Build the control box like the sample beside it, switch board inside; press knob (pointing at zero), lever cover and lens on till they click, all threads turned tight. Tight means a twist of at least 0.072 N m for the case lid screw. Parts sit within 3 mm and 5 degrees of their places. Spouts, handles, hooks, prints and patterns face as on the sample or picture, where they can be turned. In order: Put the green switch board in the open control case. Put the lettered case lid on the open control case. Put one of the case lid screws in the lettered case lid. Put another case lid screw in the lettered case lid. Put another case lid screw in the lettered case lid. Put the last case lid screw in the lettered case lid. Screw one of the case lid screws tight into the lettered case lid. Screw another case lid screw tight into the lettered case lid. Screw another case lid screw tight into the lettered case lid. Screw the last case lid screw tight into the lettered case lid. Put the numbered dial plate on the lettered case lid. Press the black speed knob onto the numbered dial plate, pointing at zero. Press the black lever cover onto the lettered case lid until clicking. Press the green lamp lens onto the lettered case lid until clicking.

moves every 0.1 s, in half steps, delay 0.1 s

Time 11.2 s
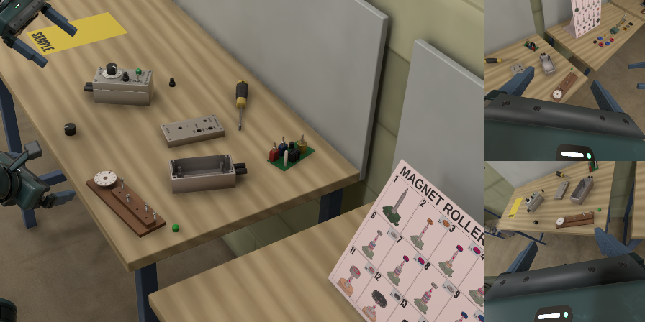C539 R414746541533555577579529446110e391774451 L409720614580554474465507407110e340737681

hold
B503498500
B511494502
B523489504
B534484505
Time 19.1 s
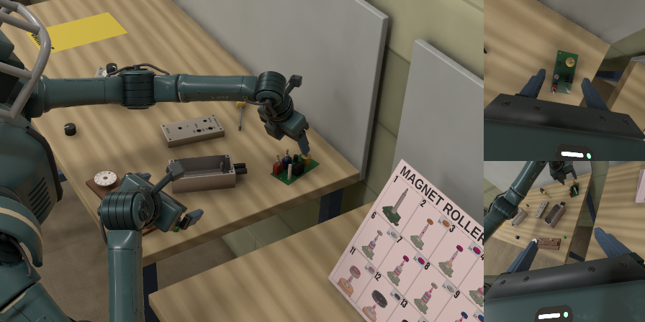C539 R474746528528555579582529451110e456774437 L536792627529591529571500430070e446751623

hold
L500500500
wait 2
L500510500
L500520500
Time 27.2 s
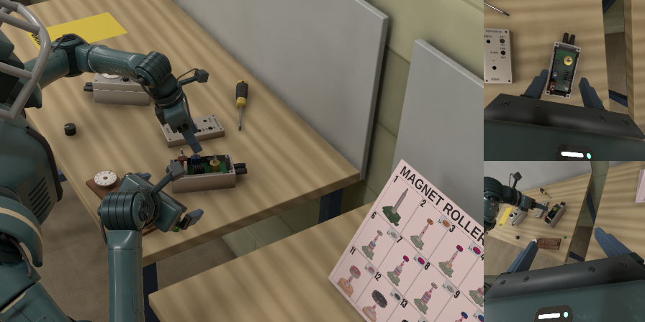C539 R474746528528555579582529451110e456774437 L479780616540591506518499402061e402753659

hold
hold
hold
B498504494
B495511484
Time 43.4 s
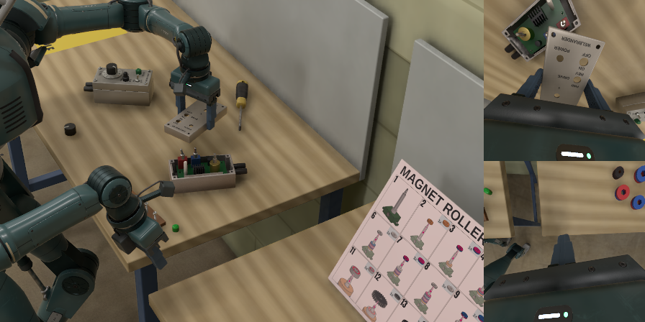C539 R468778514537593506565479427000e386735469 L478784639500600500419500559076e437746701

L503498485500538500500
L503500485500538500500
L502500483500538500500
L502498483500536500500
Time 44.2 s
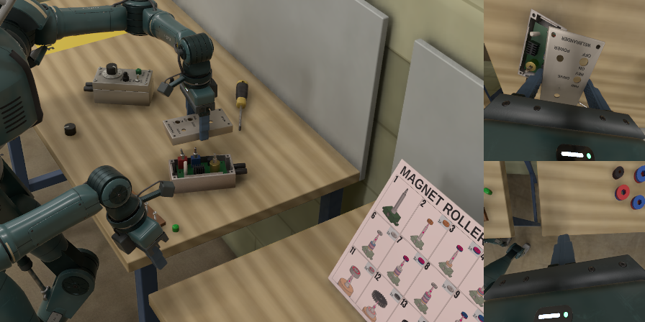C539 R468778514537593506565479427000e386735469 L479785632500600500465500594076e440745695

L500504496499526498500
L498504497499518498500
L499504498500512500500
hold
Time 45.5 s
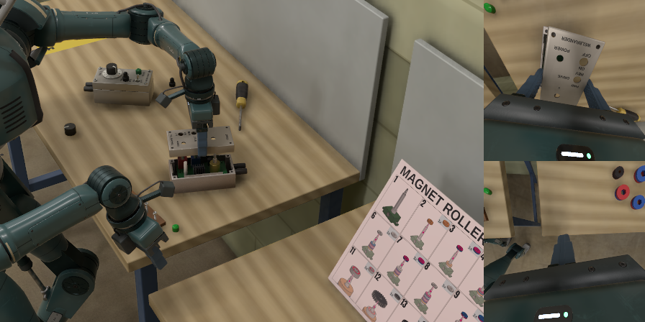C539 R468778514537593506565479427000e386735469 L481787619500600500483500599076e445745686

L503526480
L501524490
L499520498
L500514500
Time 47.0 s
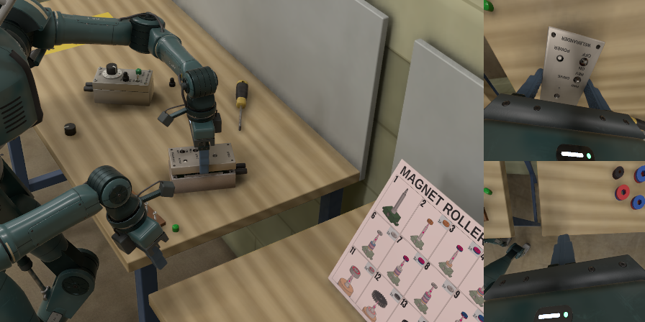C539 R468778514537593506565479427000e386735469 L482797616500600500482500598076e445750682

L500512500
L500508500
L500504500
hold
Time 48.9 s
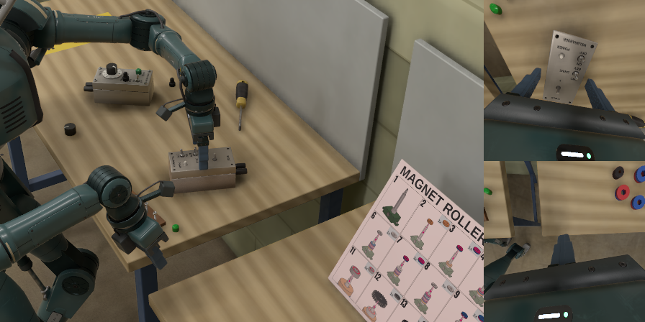C539 R468778514537593506565479427000e386735469 L481790615500600500480500598082e446747681

L450482448500480500500e511478471
L439496436500476500493e512480464
L433510430501474502500e510498453
L433522430501476502493e508516448
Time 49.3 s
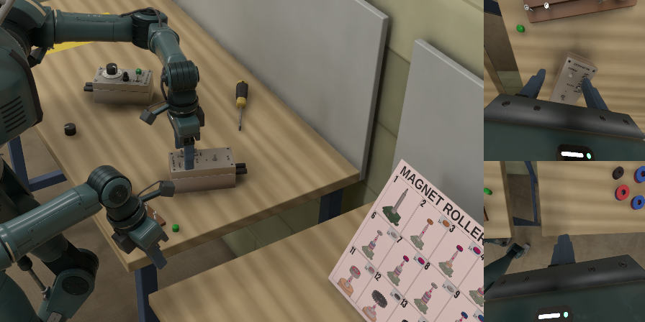C539 R468778514537593506565479427000e386735469 L469786602501600500463500593068e449743672

L437532432500476500500e503526448
L443538438500478500493
L452538451498482501500
L466532464498486501493
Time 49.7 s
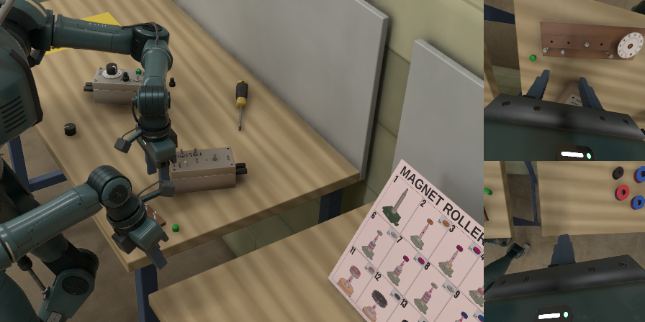C539 R468778514537593506565479427000e386735469 L456793588500600501448500586053e449749662

L479524479500492500500
L491514491500496500493
L498506497
L500502500500500500493
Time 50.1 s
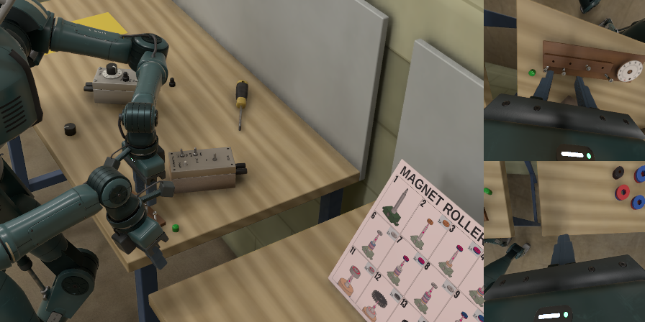C539 R468778514537593506565479427000e386735469 L452797584500600500444500583039e449751659

hold
L500500500500500500493
hold
L500500500500500500494
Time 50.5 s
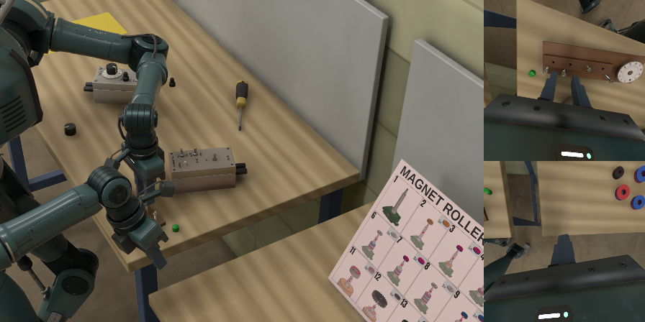C539 R468778514537593506565479427000e386735469 L452798584500600500444500583025e449751659

hold
L500502500
L500504500
L502508499
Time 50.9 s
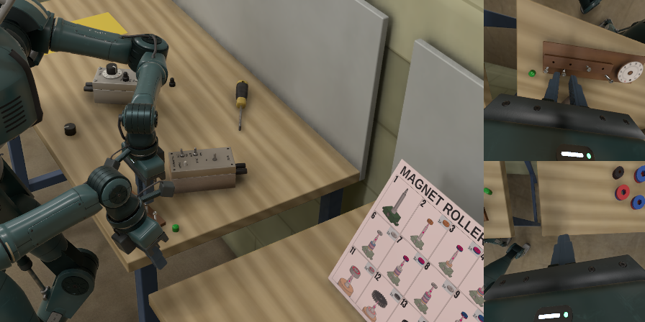C539 R468778514537593506565479427000e386735469 L452798584500600500444500583019e449751659

L502512499
L502514499
L500514500
L499512498
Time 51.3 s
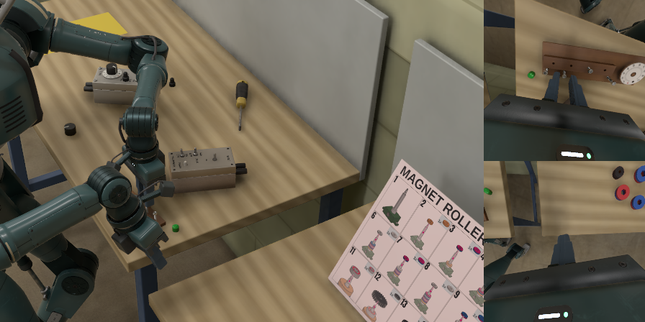C539 R468778514537593506565479427000e386735469 L452800584500600500444500583019e448752659

L500508500
L500504500
L500502500
L500502500500500500495
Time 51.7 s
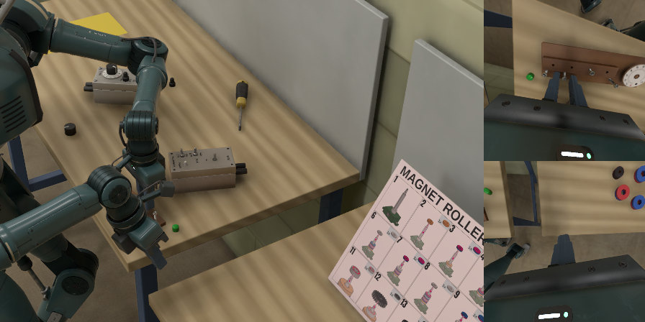C539 R468778514537593506565479427000e386735469 L452802584500600500444500583019e448753659

L500500500
hold
L500500500500500500496
hold
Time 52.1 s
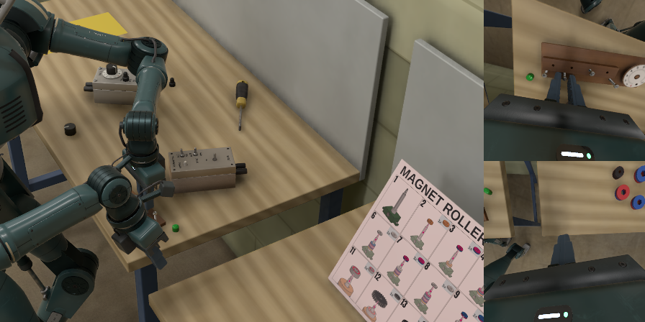C539 R468778514537593506565479427000e386735469 L452802584500600500444500583014e448753659

L500500500500500500497
hold
hold
hold
L500500500500500500497
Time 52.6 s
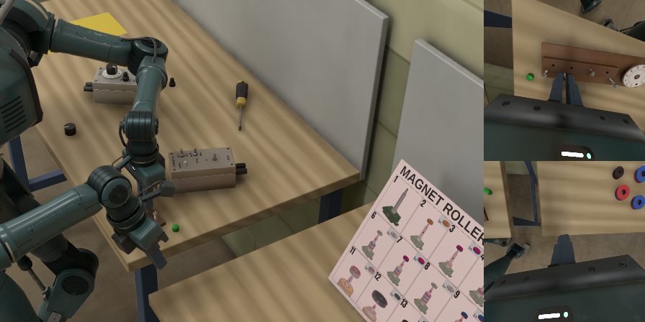C539 R468778514537593506565479427000e386735469 L452802584500600500444500583008e448753659

hold
hold
L500494500
L500488500
L500478500
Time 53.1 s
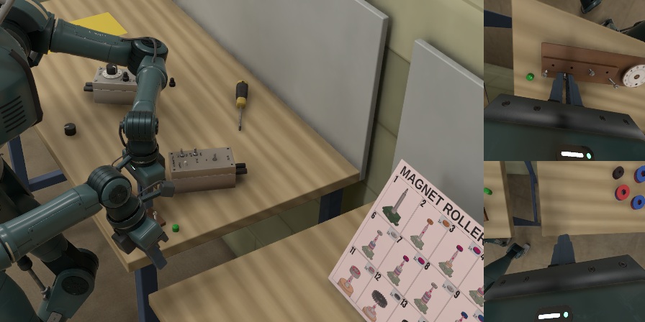C539 R468778514537593506565479427000e386735469 L452802584500600500444500583008e448753659

L501468502
L509460511500494500500
L518456524500486500500
L530454541500478500500
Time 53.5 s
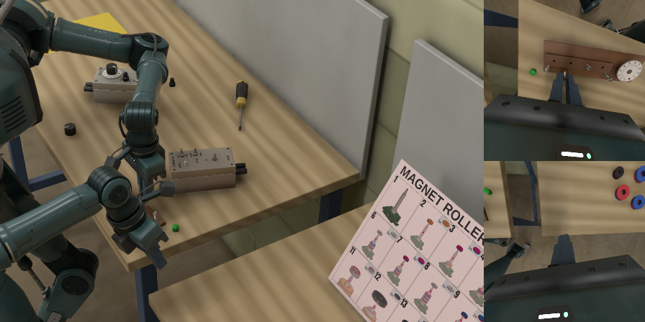C539 R468778514537593506565479427000e386735469 L453795585500600500442500582008e449750660

L538458557500472500500e501470552
L543464565500466500500e500460557
L543472565500464500500e495470558
L536488553500470500500e492488548
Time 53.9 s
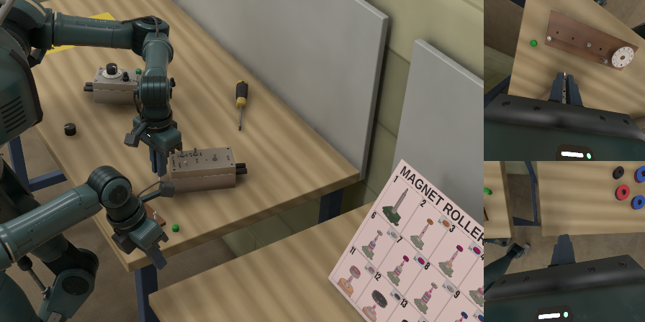C539 R468778514537593506565479427000e386735469 L461786596500600500427500568008e449743670

L527502540500476500500
L515510523500484500500
L508512510500492500500
hold
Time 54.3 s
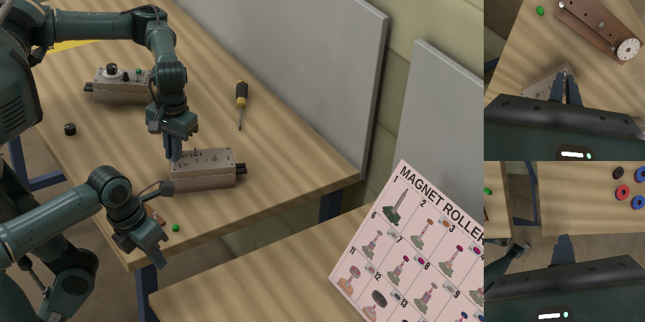C539 R468778514537593506565479427000e386735469 L467785605500600500416500554008e448742677

hold
L500500500
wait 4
L499502503
L499504503
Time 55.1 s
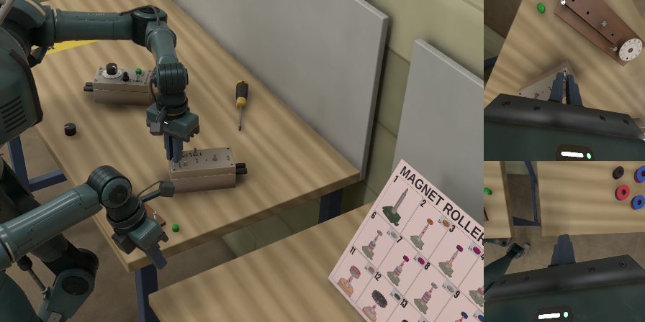C539 R468778514537593506565479427000e386735469 L467786605500600500415500553008e448742678

L500506500
L500508500
L500510500
L498508501
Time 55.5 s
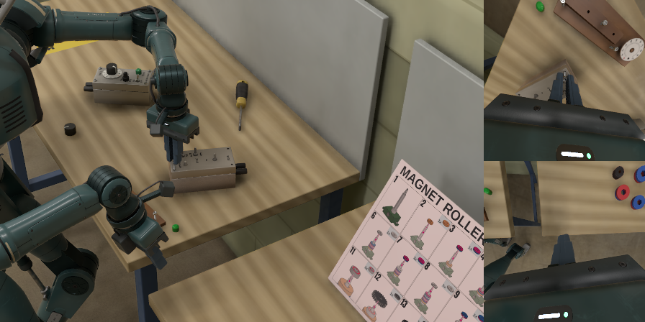C539 R468778514537593506565479427000e386735469 L467788605500600500415500553008e448743678

L500506500
L500504500
hold
hold
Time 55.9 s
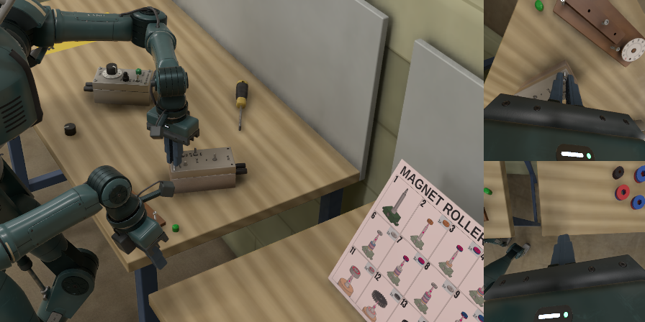C539 R468778514537593506565479427000e386735469 L467789606500600500415500553008e447744678

hold
L500502500
L500506500
L500510500
L500512500
L500514500
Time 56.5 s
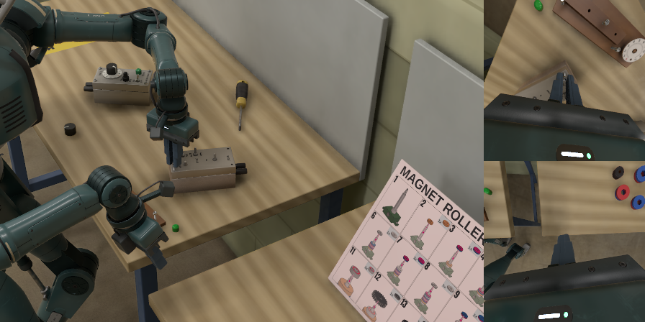C539 R468778514537593506565479427000e386735469 L467791605500600500415500553008e447745678

L500516500
L500512500
L500508500
hold
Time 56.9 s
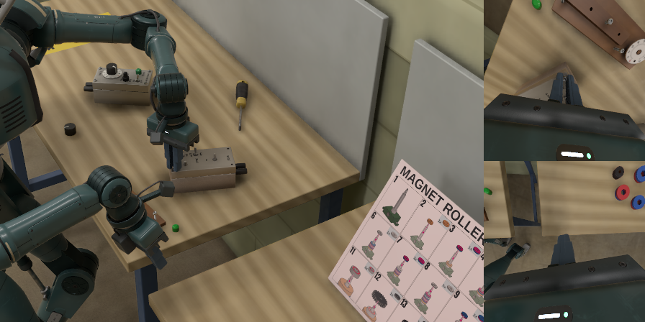C539 R468778514537593506565479427000e386735469 L467793605500600500415500553008e447746678

hold
L500502500500500500507
hold
hold
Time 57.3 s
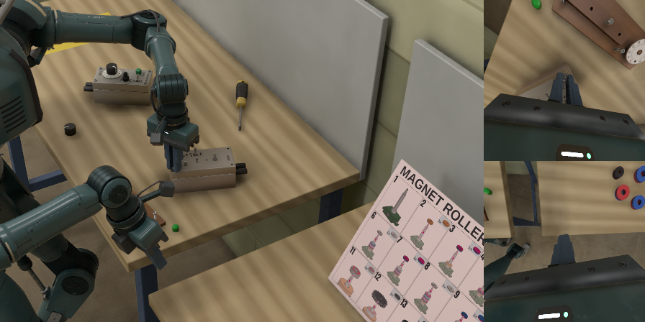C539 R468778514537593506565479427000e386735469 L467794605500600500415500553015e447746678

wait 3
L500498500
L500494500
L500490500
L499486498500498500500
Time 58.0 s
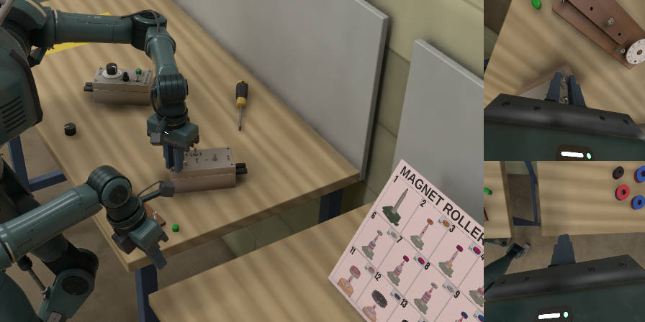C539 R468778514537593506565479427000e386735469 L467793605500600500415500553015e447746678

L496484489500492500500
L492482473500486500500
L486490450500478500500
L479500429500470500504
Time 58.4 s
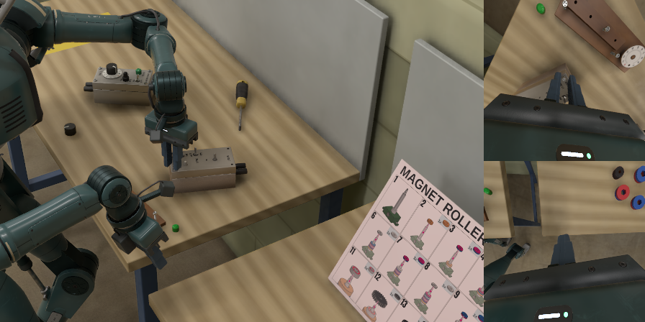C539 R468778514537593506565479427000e386735469 L466790603500600500412500548015e448744676

L473516414500466500500
L471526411500466500500
L473530423500470500500
L480528440500476500500
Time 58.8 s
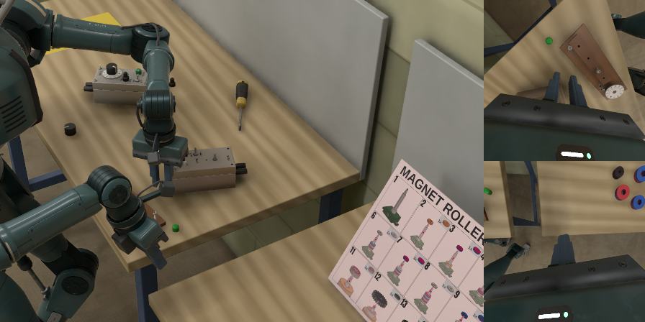C539 R468778514537593506565479427000e386735469 L460793584500600500403500523019e450747656

L489520463500486500500
L495514482499492498500
hold
hold
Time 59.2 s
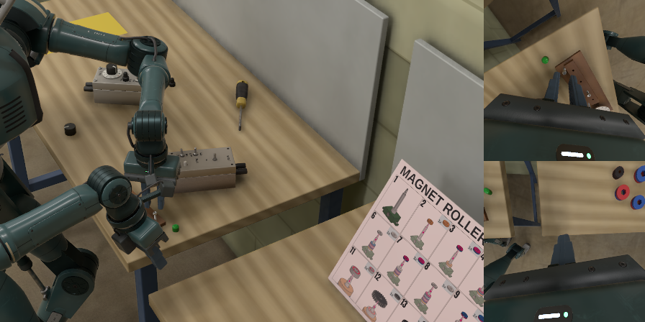C539 R468778514537593506565479427000e386735469 L458797577500600500401500513019e449748651

hold
L500502500
L499506498
L501512497
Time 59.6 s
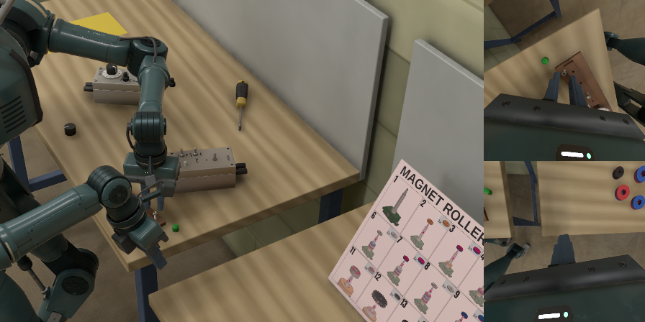C539 R468778514537593506565479427000e386735469 L457798577501600500401501513019e449749652

L501516497
L500516500
L500516500
L500512500
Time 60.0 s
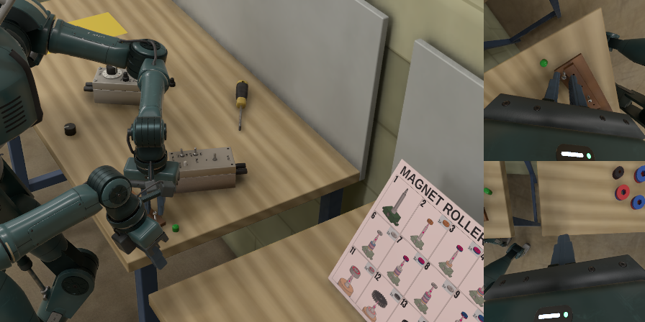C539 R468778514537593506565479427000e386735469 L458801576501600500401501513019e449750651

L500508500
hold
hold
L500500500500500500495
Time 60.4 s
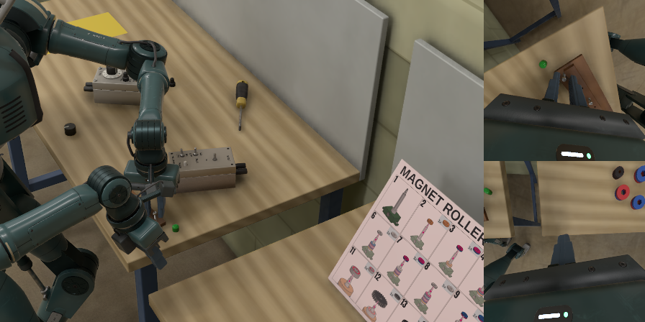C539 R468778514537593506565479427000e386735469 L458802576501600500401501513019e449751651

hold
L500500500500500500496
hold
L500500500500500500497
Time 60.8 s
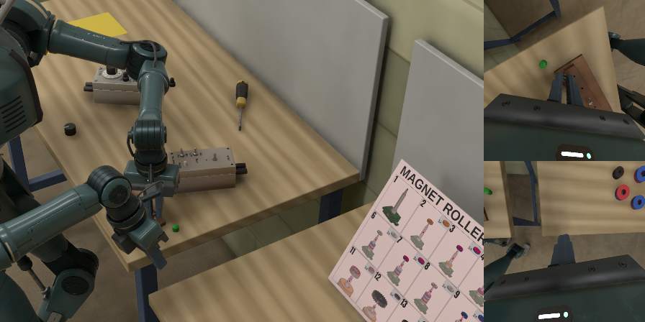C539 R468778514537593506565479427000e386735469 L458802576501600500401501513010e449751651

hold
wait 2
L500494500
L500488500
L500478500
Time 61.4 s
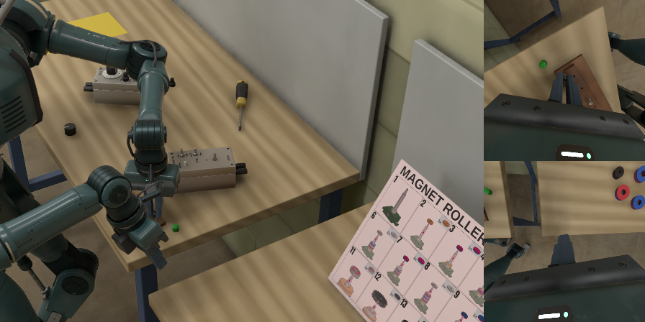C539 R468778514537593506565479427000e386735469 L458801576501600500401501513008e449750651

L501468502
L502460512500494500500
L504458523500488500500
L506460540500480500500
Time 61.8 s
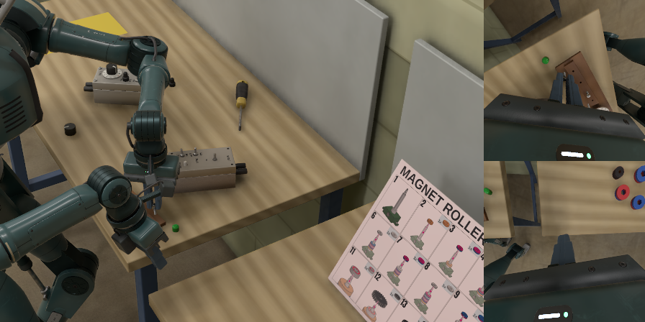C539 R468778514537593506565479427000e386735469 L458795577501600500401501512008e449747652

L508462555501472502500
L510464568501466502500
L510466572500462500500e498480567
L511470574500462500500e495470574
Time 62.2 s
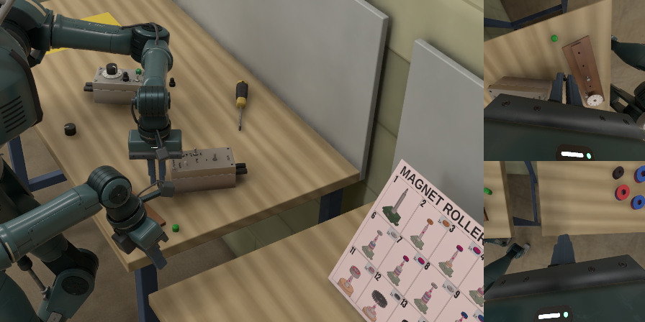C539 R468778514537593506565479427000e386735469 L460786590500600500401500488008e450743666

L511474577500462500500e491472574
L512478578501462502500
L512482578501462502500
L512494571500462500500
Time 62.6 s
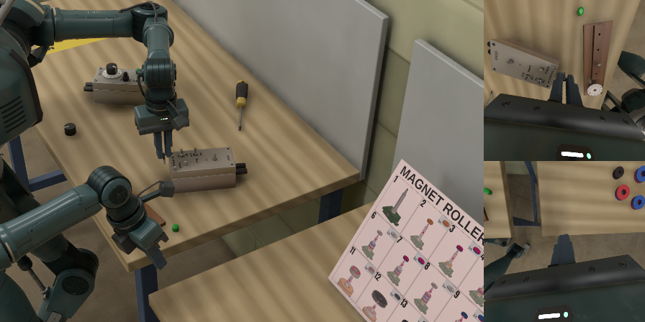C539 R468778514537593506565479427000e386735469 L462781605500600500407500464008e448739678

L511506560500464500500
L506520544501470502500
L505528529502478499500
L502526515502486499500
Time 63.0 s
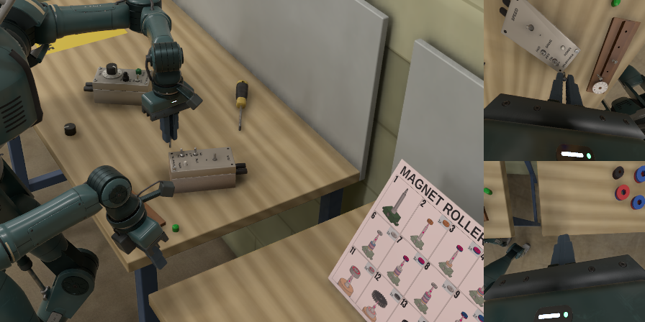C539 R468778514537593506565479427000e386735469 L464783619500600500421500439008e443741691

L500518504500492500500
L500510500
hold
hold
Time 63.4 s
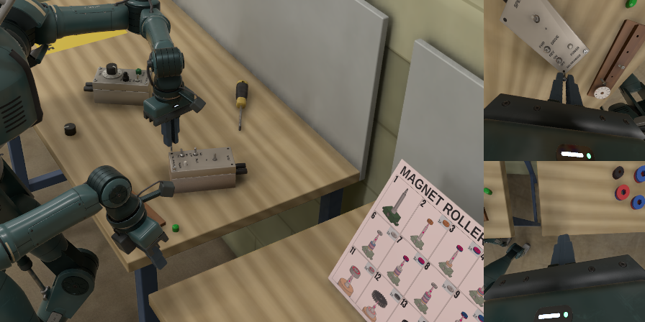C539 R468778514537593506565479427000e386735469 L464786620501600500424500435008e443742692

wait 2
L500500500
L500502500
L501504502
L501508502
L501510502
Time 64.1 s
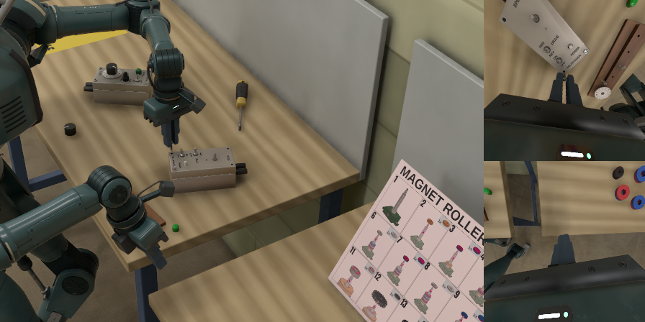C539 R468778514537593506565479427000e386735469 L464787620501600500424500435008e442742692

L500510500
L500508500
L500506500
L500504500
